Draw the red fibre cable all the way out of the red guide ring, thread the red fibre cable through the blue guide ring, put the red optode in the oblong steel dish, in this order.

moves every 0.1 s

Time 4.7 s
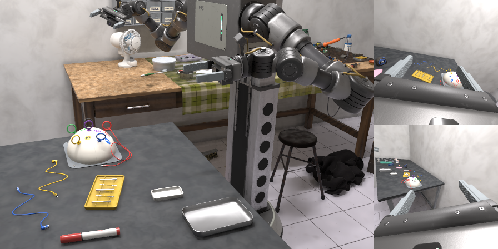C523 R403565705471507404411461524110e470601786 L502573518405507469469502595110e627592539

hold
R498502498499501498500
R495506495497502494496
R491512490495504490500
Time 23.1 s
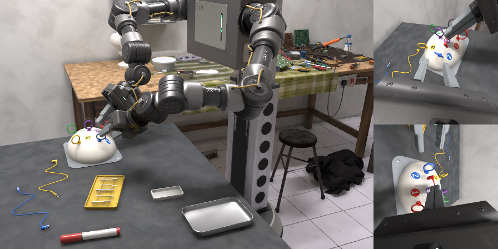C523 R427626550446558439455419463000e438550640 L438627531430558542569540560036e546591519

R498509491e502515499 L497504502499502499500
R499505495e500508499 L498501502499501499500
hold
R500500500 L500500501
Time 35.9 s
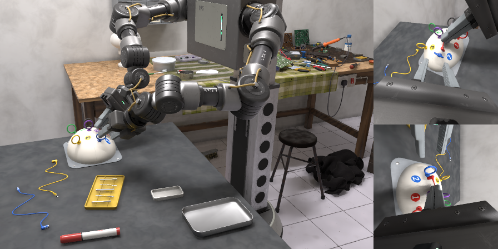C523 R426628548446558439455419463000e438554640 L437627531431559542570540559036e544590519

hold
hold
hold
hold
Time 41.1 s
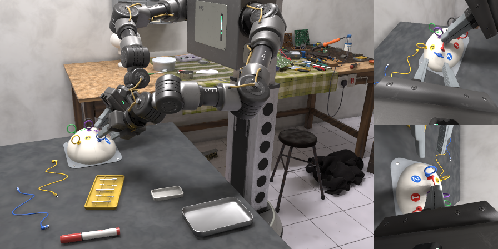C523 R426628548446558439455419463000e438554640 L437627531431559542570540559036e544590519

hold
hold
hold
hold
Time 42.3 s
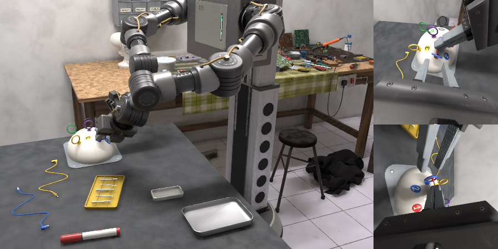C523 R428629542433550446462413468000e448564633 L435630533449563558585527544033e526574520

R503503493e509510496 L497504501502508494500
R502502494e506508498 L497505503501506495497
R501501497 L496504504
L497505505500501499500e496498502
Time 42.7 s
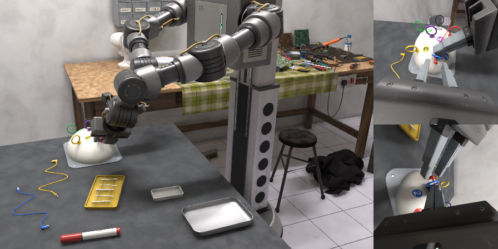C523 R428630540432549446463413468000e451567632 L433631533457565563590522539030e514566526

L498506504
L498504503
hold
R499500500500501500500 L499501502
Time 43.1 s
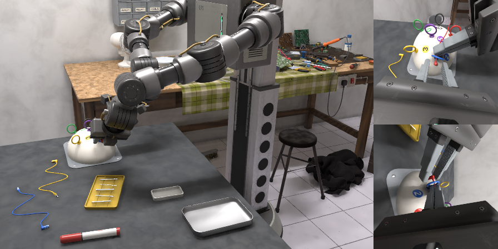C523 R429630540432549446463413468000e451567632 L432633535457565563590522538030e514566526

hold
L501500500500500500470
hold
hold
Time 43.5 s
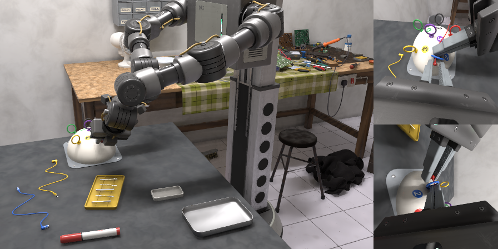C523 R429630540431549446463413468000e452567632 L433633535457565563590522538009e514566526

hold
hold
hold
hold
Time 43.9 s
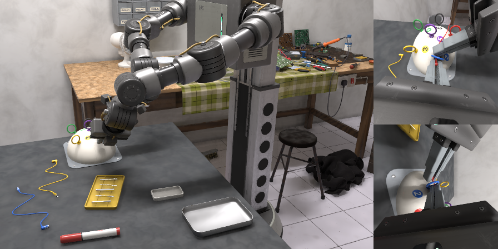C523 R429630540431549446463413468000e452567632 L432633535457565563590522538007e514566526

hold
hold
R500500501500500500510
R500500501500500500508
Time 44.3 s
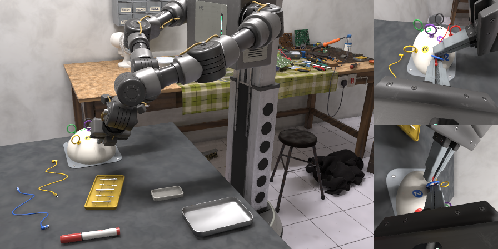C523 R429630540431549446463413468001e451567632 L432633535457565563590522538007e514566526

hold
hold
R502497502500500500503
R505492505e492503506
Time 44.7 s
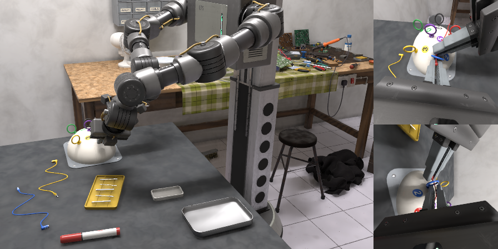C523 R429629541431549446463413468006e451567632 L433633535457565563590522538007e514566526

R507487510500500500507e485503510
R508483516499501499500
R506480524496503497508 L500498498500499500500
R501479534493505495500 L501497491500497500500e508497494
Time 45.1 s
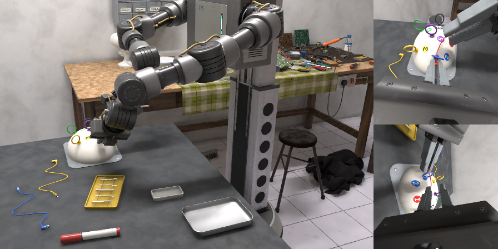C523 R432622549432549446459413472021e444568637 L433633534457565563589522539007e514566526

R496479540491506493509 L502495485501495500500e512495491
R494481538491507493500e482535530 L502494482501494500500e513495490
R494482536491507493510e496556530 L503493480501493500500e513495490
R495483534491506494500e512575531 L507494480501492500500e518497488
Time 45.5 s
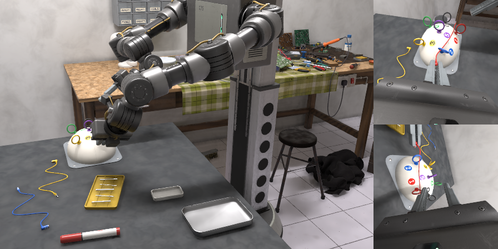C523 R430613565433550445448416487040e436582650 L434631526451564559585521548007e519564522

R494484534491507495500e525578531 L511496480502492500500e525498485
R492486534492508495507e530566527 L514496482502492500500
R493485536492507494500e528551525 L521497479502489500500
R494483538491507494503e525542525 L532498473503486500500
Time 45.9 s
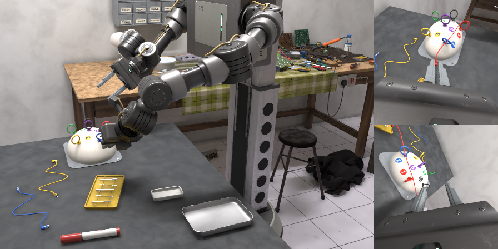C523 R427607579432550445440420503050e447611662 L441630517443563553577519560007e531564516

R495485533492507495500e517530522 L541497468503484500500
R497489523495505497500e507517517 L543497467503483500500
R499494512497502499500e501507511 L542497467504483500500
R499498505e499502505 L541498468504483500500
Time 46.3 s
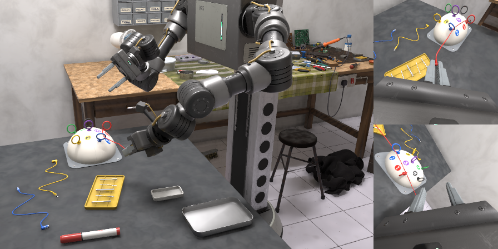C523 R425603588432549446437423511050e452620669 L460628504431561540560515579007e557567509

Re499500501 L541498467503483500500
L543498467503483500500
L543498467504483500500
L543498467504483499500
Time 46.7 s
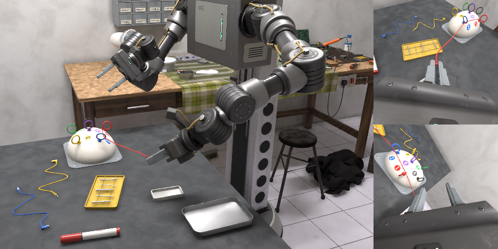C523 R425603588431548446437423511050e452620669 L478627490423559525538511592007e579567509

L542498467503483499500
L542498467503483500500
L543500467503483500500
L543503467503482499500
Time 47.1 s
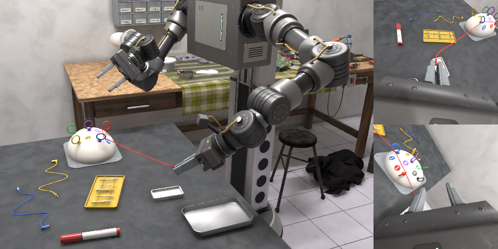C523 R425603588431549446437423511050e452620669 L496627476420559507514506599007e596564511

L540509469503483499500
L536514472503484500500
L532519475503485500500
L530522477502486500500
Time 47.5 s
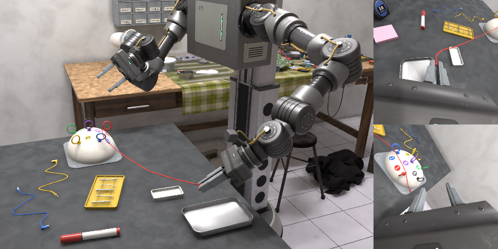C523 R425603588431549446437423511050e452620669 L511634465420560492491501600007e604562514

L524520482502488500500
L516514487501492500500
L508507493500496500500
hold
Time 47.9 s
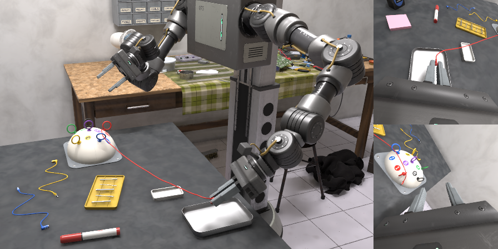C523 R425603588431549446437423511050e452620669 L517639460421560485481500598007e606563515

L501501500500499499500
hold
hold
hold
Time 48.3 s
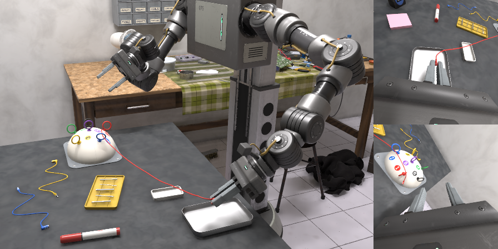C523 R425603588431549446437423511050e452620669 L518639460422560484480500598007e606563515

hold
hold
hold
hold
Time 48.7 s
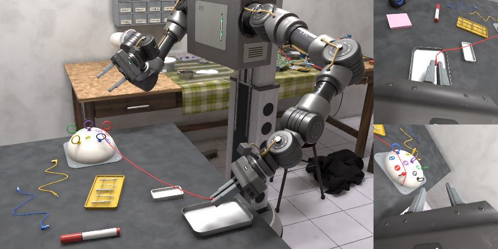C523 R425603588431549446437423511050e452620669 L518639460422560484480500598007e606563515

hold
hold
hold
hold
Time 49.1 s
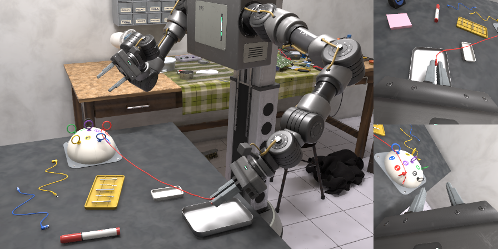C523 R425603588431549446437423511050e452620669 L517639460422560484480500598007e606563515

hold
L500505501
L500510501
L500513501
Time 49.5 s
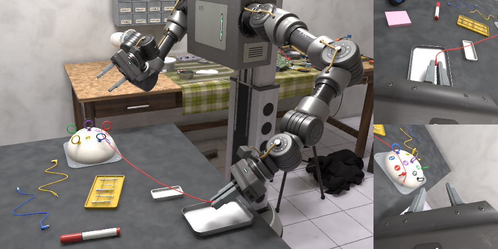C523 R425603588431549446437423511050e452620669 L518642460422560484480500598007e605564515

L500514501
L500513501
L500510500500500500513
L500505500
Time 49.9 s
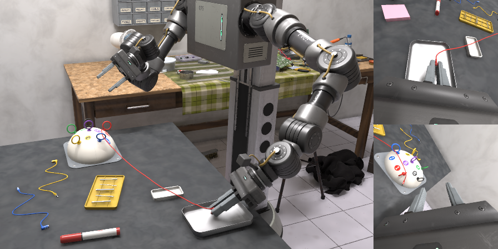C523 R425603588431549446437423511050e452620669 L518647460422560485481500598007e603567515

hold
hold
hold
hold
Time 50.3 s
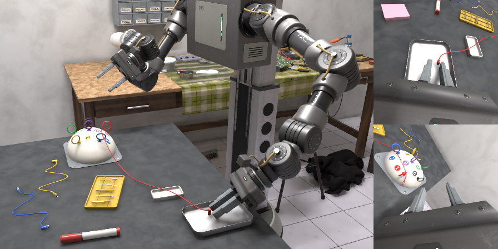C523 R425603588431549446437423511050e452620669 L518647460422560484481500598020e603568515

hold
L501495500
L503489501500500500506
L506483501
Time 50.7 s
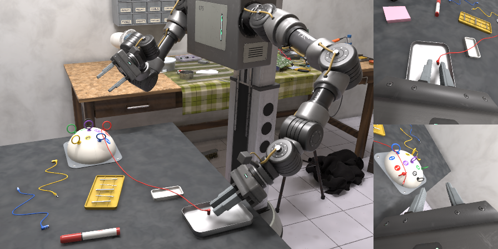C523 R425603588431549446437423511050e452620669 L518644460422560484481500598020e604566515

L508477502500500500518
L511470502
L515466503500500500509
L515466503
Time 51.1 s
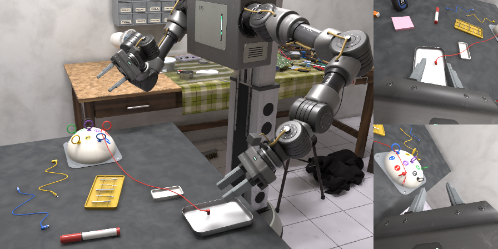C523 R425603588431549446437423511050e452620669 L524631461422560484480500598047e611558517

L513470503500501500503
L509479502
L506487501
L503493501
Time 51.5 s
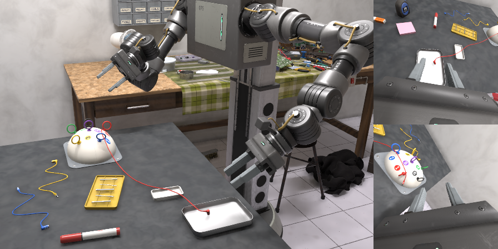C523 R425603588431549446437423511050e452620669 L527623462422560485481500598050e616551519

hold
hold
hold
hold
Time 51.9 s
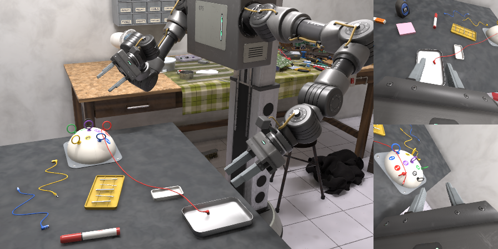C523 R425603588431549446437423511050e452620669 L527623462422560485481500598050e616551519

hold
L500500500
hold
hold
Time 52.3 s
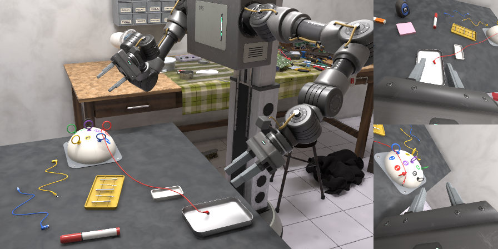C523 R425603588431549446437423511050e452620669 L527623462422560485481500598050e616551519

hold
hold
hold
hold
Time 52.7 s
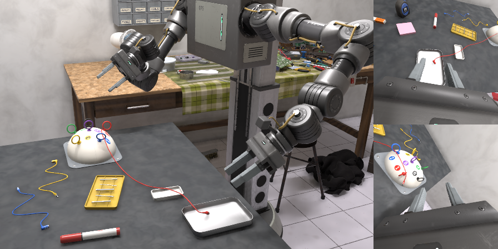C523 R425603588431549446437423511050e452620669 L527623462422560485481500598050e616551519

hold
hold
hold
hold
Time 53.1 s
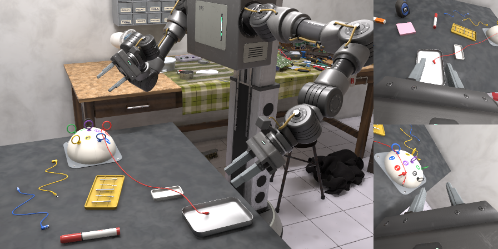C523 R425603588431549446437423511050e452620669 L527623462422560485481500598050e616551519

hold
hold
hold
hold
